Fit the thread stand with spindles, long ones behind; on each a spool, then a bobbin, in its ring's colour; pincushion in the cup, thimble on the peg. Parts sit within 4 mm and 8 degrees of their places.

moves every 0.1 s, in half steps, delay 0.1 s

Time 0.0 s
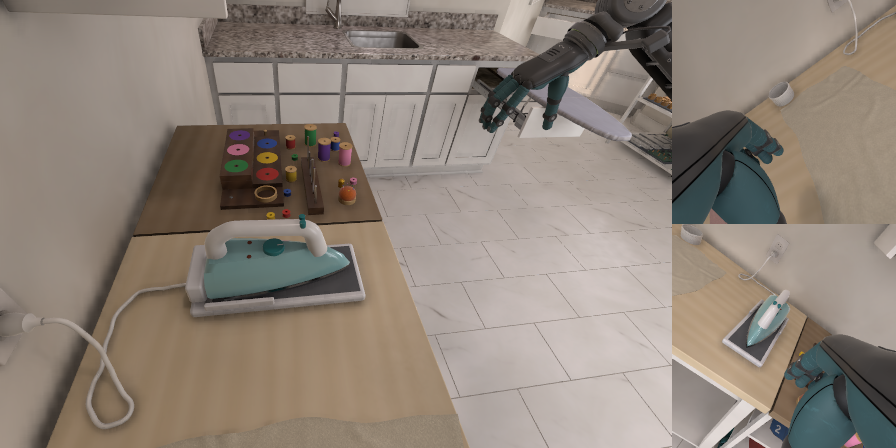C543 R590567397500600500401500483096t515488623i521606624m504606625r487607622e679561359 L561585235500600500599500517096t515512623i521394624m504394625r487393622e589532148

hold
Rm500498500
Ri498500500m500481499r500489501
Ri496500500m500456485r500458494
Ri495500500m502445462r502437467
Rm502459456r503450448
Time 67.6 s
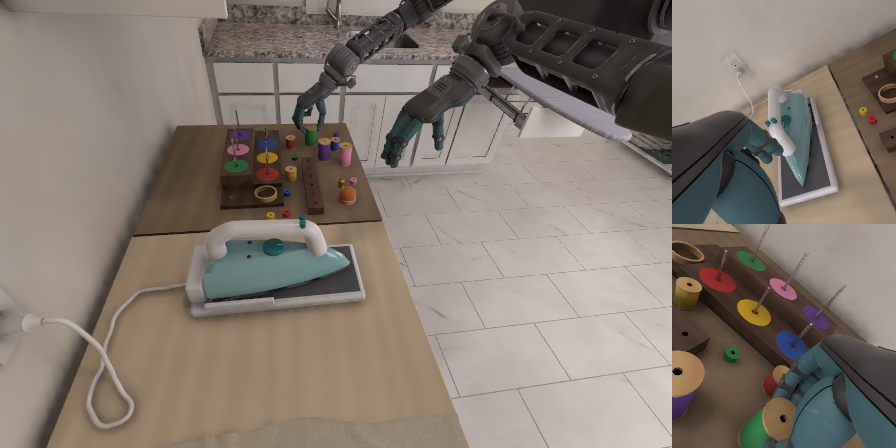C543 R488628502500600500406500465033t515522624i524570626m506569625r490540565e574548568 L543579389500600500591500543096t515512623i521394624m504394625r487393622e602527316

Ri499492498m500493498r500500497
Ri499493499m500494499r500500497
R498486496t502512498
R493468491t502511498i499494499m499495499r500501497
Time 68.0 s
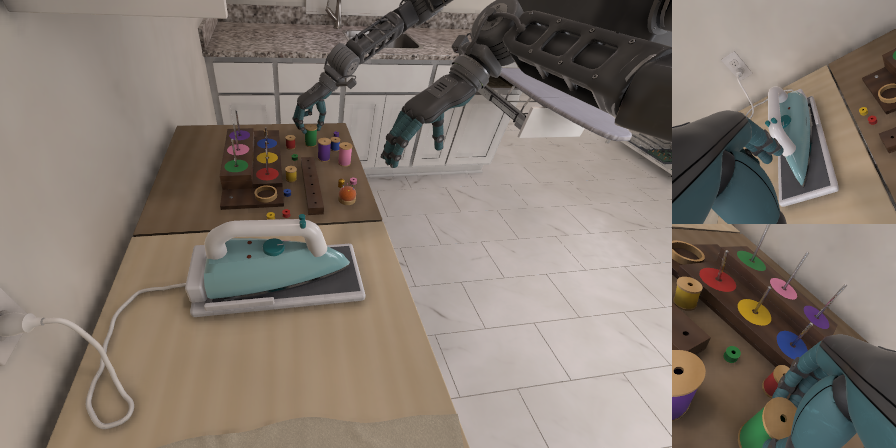C543 R488628502500600500406500465032t515522624i524570626m507569625r490540561e574548568 L543579389500600500591500543096t515512623i521394624m504394625r487393622e602527316

R479446476t501509499
R466430459t501508499i500495499m500497499r500501497
R453426442t501507499i500496499r500501498
R448432431t500506499i500497499m500498499r500501499
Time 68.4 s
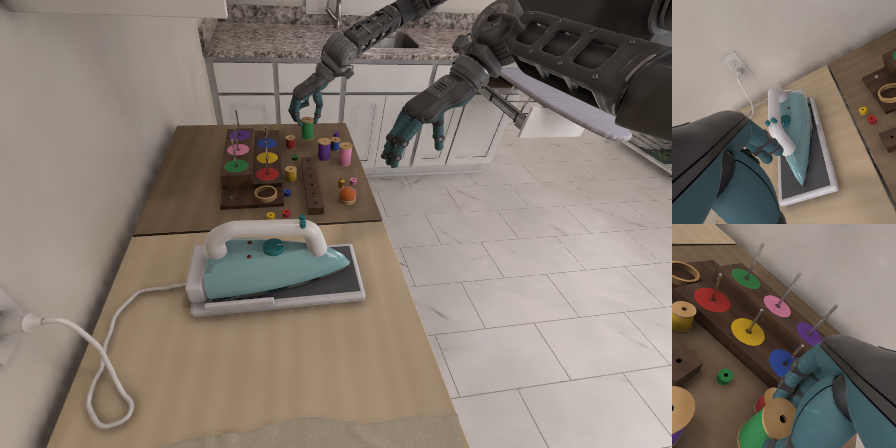C543 R483616496499600500406500465033t515521625i524570626m506569625r490541558e566546567 L543579389500600500590500543096t515512623i521394624m504394625r487393622e602527316

R444440427t500505499r500501501
R441446423t500504499m500499499r500500502
R438450421t501506499m500498500
R437450418t501509498i499496499m500497499
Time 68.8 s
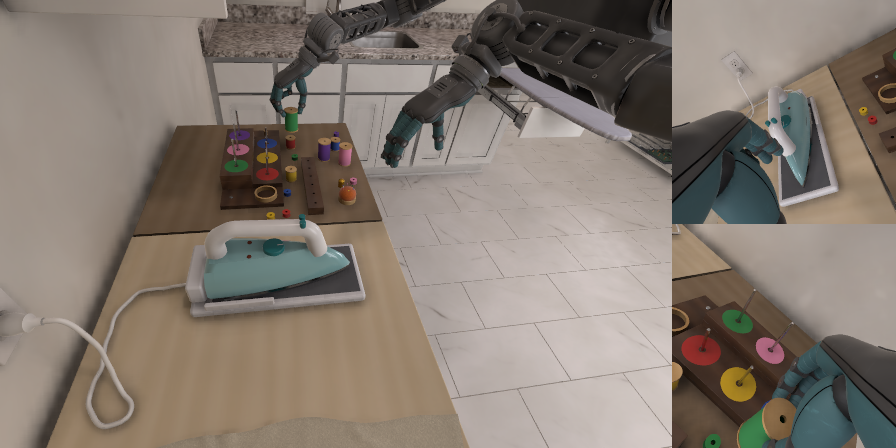C543 R471604481500600501406500466034t515521624i524570625m506569625r490542558e552555555 L543579389500600500590500543096t515512623i521394624m504394625r487393622e602527316

R437454418t501512498i499495499m500496499r500500499
R436458417i499494499m500495499r500501498
R436462417
R436466417r500501498
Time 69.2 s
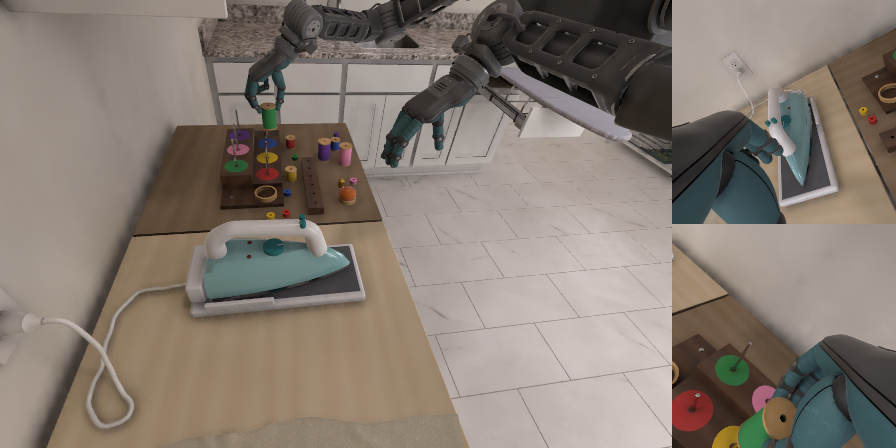C543 R457595464500600501406500466033t515522624i524570625m506569625r490543557e539562536 L543579389500600500590500543096t515512623i521394624m504394625r487393622e602527316

R437474418t501510498
R440484422t501509499m500496499
R454496440t501508499i499495499
R470504461t501507499m500497499
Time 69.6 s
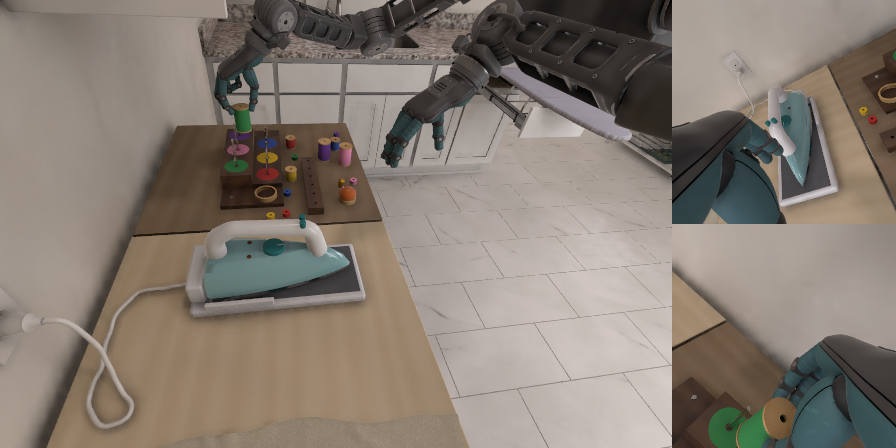C543 R444590447500600501406500466033t515521624i524570625m506569626r490543556e529561517 L543579389500600500590500543096t515512623i521394624m504394625r487393622e602527316

R485510482t500506499i499496499r500499501
R492510493m500498499r500499502
Rt500505499i500497499
R500504500500498500500r500499502
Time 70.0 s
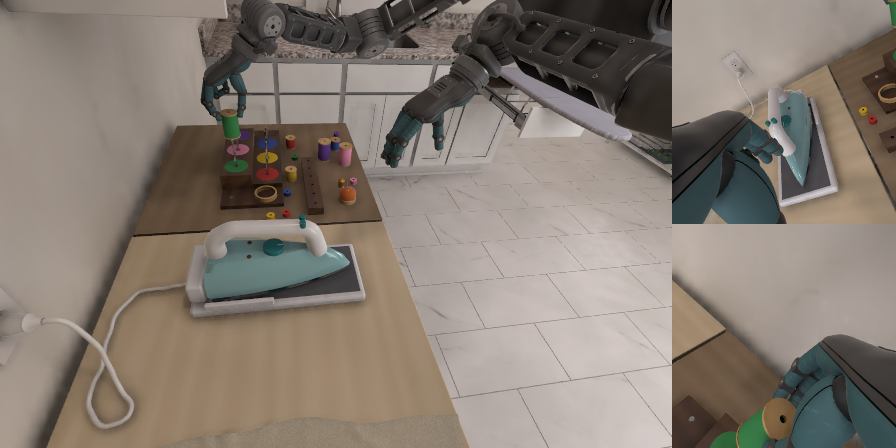C543 R441592443499600501406500466033t515521624i523570625m506569625r490542557e528561514 L543579389500600500591500543096t515512623i521394624m504394625r487393622e602527316

Rt501507498i500496499
Rt501510498i499495499m500496499r499500500
Rt501512498i499494499r500501498
Rt501513498i499493499m500494498
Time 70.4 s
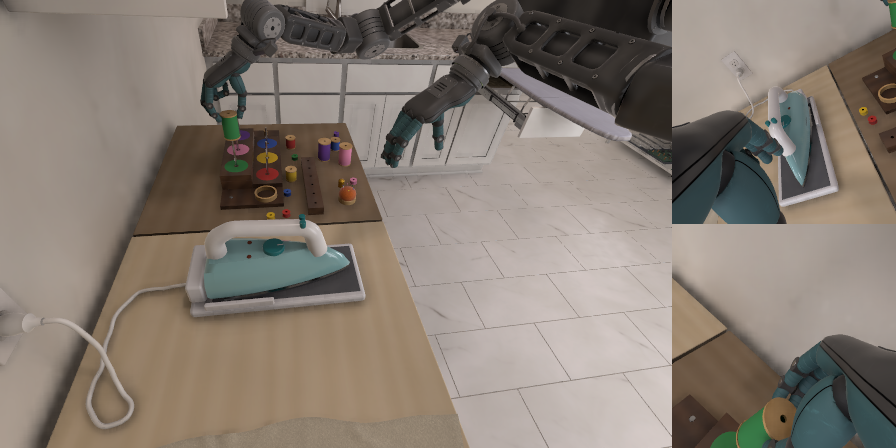C543 R441592443499600501406500466033t515521624i524570625m506569625r489542558e528561514 L543579389500600500591500543096t515512623i521394624m504394625r487393622e602527316

hold
Rt501512498
Rt501510498i499494499m500495499r500501499
R500502500502500501500t501509499i499495499m500496499
